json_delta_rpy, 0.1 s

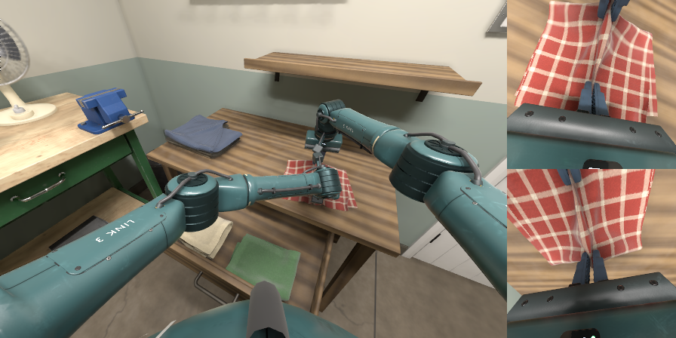R 683 -204 823, 17 -6 -98, 22 98 -2, 8. L 569 -180 777, 61 -14 -78, -22 -97 0, 3. Base. Head 3 40. Camera 113 5 1251, 76 4 -64, 5 -100 0

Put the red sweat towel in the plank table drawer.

{"right": {"position": {"x": -0.2, "y": 0.2, "z": 0.8}, "grip": 0.04}, "left": {"position": {"x": -1.0, "y": -0.1, "z": 5.5}, "grip": 0.00}}
